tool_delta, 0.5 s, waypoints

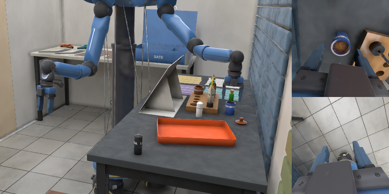R -507 554 1529, -9 99 -15, -86 0 51, 60. L 480 478 1600, 0 100 0, -98 0 21, 75. Base. Camera 568, 1 29 96, 100 -4 0

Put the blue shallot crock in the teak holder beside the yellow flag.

R500500501 L503502539500500501493 B500500500
